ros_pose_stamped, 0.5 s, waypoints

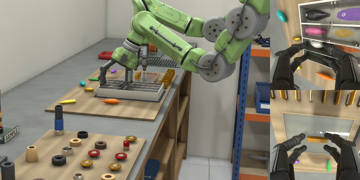R 470 -260 869, 0 0 -100, 0 100 0, 47, tips 18 -31 146, 18 31 147, -18 31 147, -18 -31 147. L 555 -2 845, 44 1 -90, -90 10 -43, 42, tips 18 29 147, 18 -29 147, -18 -29 147, -18 29 147. Base. Camera 320 1562 1262, 9 -96 -26, -99 -10 3
right_pose: {position: {x: 0.4703, y: -0.2600, z: 0.8687}, orientation: {x: 0.001, y: -1.000, z: -0.002, w: 0.000}}
right_gripper: {position: 0.0466}
right_thumb: {thumb_x: 0.0183, thumb_y: -0.0314, thumb_z: 0.1465}
right_index: {index_x: 0.0184, index_y: 0.0312, index_z: 0.1466}
right_middle: {middle_x: -0.0184, middle_y: 0.0310, middle_z: 0.1466}
right_ring: {ring_x: -0.0184, ring_y: -0.0310, ring_z: 0.1466}
left_pose: {position: {x: 0.5555, y: -0.0019, z: 0.8454}, orientation: {x: -0.655, y: 0.722, z: -0.146, w: 0.171}}
left_gripper: {position: 0.0421}
left_thumb: {thumb_x: 0.0184, thumb_y: 0.0289, thumb_z: 0.1468}
left_index: {index_x: 0.0184, index_y: -0.0292, index_z: 0.1466}
left_middle: {middle_x: -0.0184, middle_y: -0.0287, middle_z: 0.1466}
left_ring: {ring_x: -0.0184, ring_y: 0.0287, ring_z: 0.1466}
base: {forward: 0.0000, left: 0.0000, turn_left: 0.000}

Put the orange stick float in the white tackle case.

right_pose: {position: {x: 0.4709, y: -0.2601, z: 0.8684}, orientation: {x: 0.001, y: -1.000, z: -0.002, w: 0.000}}
right_gripper: {position: 0.0469}
right_thumb: {thumb_x: 0.0183, thumb_y: -0.0308, thumb_z: 0.1469}
right_index: {index_x: 0.0184, index_y: 0.0314, index_z: 0.1467}
right_middle: {middle_x: -0.0184, middle_y: 0.0313, middle_z: 0.1467}
right_ring: {ring_x: -0.0184, ring_y: -0.0312, ring_z: 0.1466}
left_pose: {position: {x: 0.5666, y: -0.0025, z: 0.8507}, orientation: {x: -0.653, y: 0.719, z: -0.154, w: 0.179}}
left_gripper: {position: 0.0423}
left_thumb: {thumb_x: 0.0184, thumb_y: 0.0287, thumb_z: 0.1468}
left_index: {index_x: 0.0184, index_y: -0.0293, index_z: 0.1466}
left_middle: {middle_x: -0.0184, middle_y: -0.0290, middle_z: 0.1467}
left_ring: {ring_x: -0.0184, ring_y: 0.0290, ring_z: 0.1467}
